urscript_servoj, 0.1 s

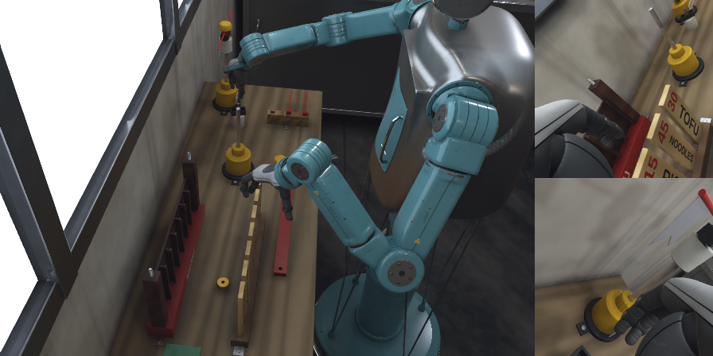R joints 56 36 -60 83 24 -98 98, 551 -334 153, 0 0 -100, 45 -89 0, 44, tips 15 17 124, 22 76 125, 4 76 126. L joints 15 27 -1 130 45 -99 -6, 398 230 228, 0 0 -100, -82 57 0, 96, tips 15 12 123, 21 -106 124, 4 -106 125. Torso joints 416. Base. Camera 349 1058 1065, 5 -74 -68, -99 -10 4
servoj([0.9852, 0.6354, -1.0444, 1.4422, 0.4220, -1.7094, 1.7065]) # right
rq_move(138) # right
set_thumb([0.015, 0.017, 0.124]) # right
set_index([0.022, 0.076, 0.125]) # right
set_middle([0.004, 0.076, 0.126]) # right
servoj([0.2667, 0.4654, -0.0125, 2.2748, 0.7883, -1.7361, -0.1131]) # left
rq_move(0) # left
set_thumb([0.015, 0.012, 0.123]) # left
set_index([0.021, -0.106, 0.124]) # left
set_middle([0.004, -0.106, 0.125]) # left
set_torso([0.416])
set_base([0.000, 0.000, 0.0000])

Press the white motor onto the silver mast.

servoj([0.9670, 0.5852, -1.0289, 1.3019, 0.3916, -1.6959, 1.7820]) # right
set_base([0.000, 0.000, -0.0003])
